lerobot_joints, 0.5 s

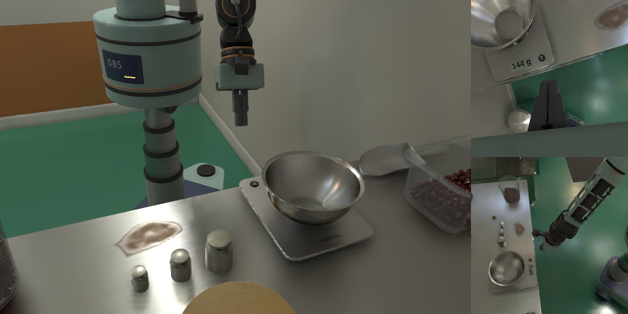R joints -49 50 8 97 -66 16 -105, 452 524 107, 39 25 -89, 62 -78 5, 0. Torso joints 306. Camera 1021 749 441, -78 -32 -54, -40 92 2
{"j1.pos": -49.1, "j2.pos": 50.1, "j3.pos": 7.5, "j4.pos": 97.0, "j5.pos": -65.9, "j6.pos": 16.3, "j7.pos": -104.8, "grip.pos": 0, "t1.pos": 305.5}

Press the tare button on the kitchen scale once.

{"j1.pos": -36.2, "j2.pos": 58.6, "j3.pos": 25.1, "j4.pos": 86.3, "j5.pos": -56.0, "j6.pos": 26.5, "j7.pos": -129.6, "grip.pos": 0, "t1.pos": 305.7}
